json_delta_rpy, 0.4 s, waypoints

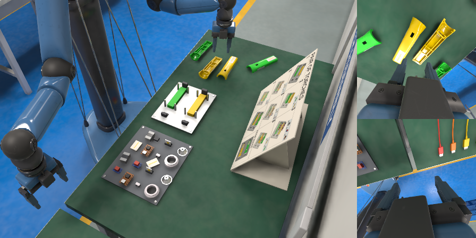R 363 -645 109, 0 0 -100, 0 -100 0, 94. L 437 256 75, 0 -4 -100, -88 -47 2, 50. Base. Camera 943 -802 940, -38 54 -75, 83 56 -2

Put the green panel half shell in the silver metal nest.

{"right": {"position": {"x": 0.0, "y": -0.1, "z": -0.2}}, "left": {"position": {"x": -111.0, "y": 18.6, "z": -12.7}, "rotation": {"roll": -0.4, "pitch": -1.3, "yaw": -26.4}}, "base": {"forward": 0.2, "left": -0.1, "turn_left": 0.0}}
